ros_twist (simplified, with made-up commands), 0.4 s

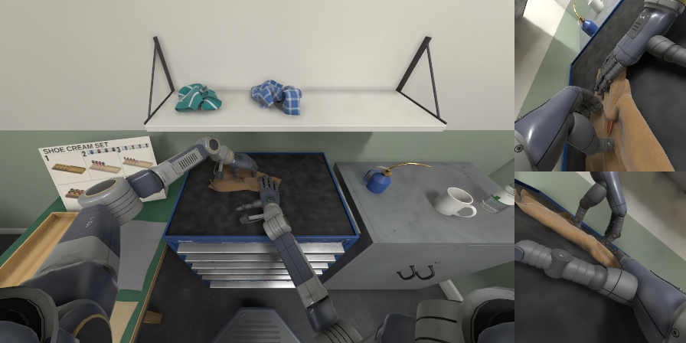R 554 -23 913, 44 9 -89, 90 3 44, 96, tips 122 3 33, 27 144 95, 4 153 102, -18 145 98, -40 123 85. L 640 56 981, 21 -1 -98, -16 99 -5, 56, tips 15 -11 124, 21 -83 125, 4 -82 126, -12 -83 122, -28 -85 109. Base. Head 0 46. Camera 114 1 1549, 70 0 -72, 0 -100 0

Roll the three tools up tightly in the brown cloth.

right_twist: {linear: {x: 0.000, y: 0.000, z: 0.000}, angular: {x: 0.00, y: 0.00, z: 0.00}}
right_gripper: {position: 0.096}
right_thumb: {thumb_x: 0.000, thumb_y: 0.000, thumb_z: 0.000}
right_index: {index_x: 0.000, index_y: 0.000, index_z: 0.000}
right_middle: {middle_x: 0.000, middle_y: 0.000, middle_z: 0.000}
right_ring: {ring_x: 0.000, ring_y: 0.000, ring_z: 0.000}
right_little: {little_x: 0.000, little_y: 0.000, little_z: 0.000}
left_twist: {linear: {x: 0.000, y: 0.000, z: 0.000}, angular: {x: 0.00, y: 0.00, z: 0.00}}
left_gripper: {position: 0.056}
left_thumb: {thumb_x: 0.000, thumb_y: 0.000, thumb_z: 0.000}
left_index: {index_x: 0.000, index_y: 0.000, index_z: 0.000}
left_middle: {middle_x: 0.000, middle_y: 0.000, middle_z: 0.000}
left_ring: {ring_x: 0.000, ring_y: 0.000, ring_z: 0.000}
left_little: {little_x: 0.000, little_y: 0.000, little_z: 0.000}
cmd_vel: {linear: {x: 0.000, y: 0.000}, angular: {z: 0.000}}
head: {pan: 0.00, tilt: 0.00}
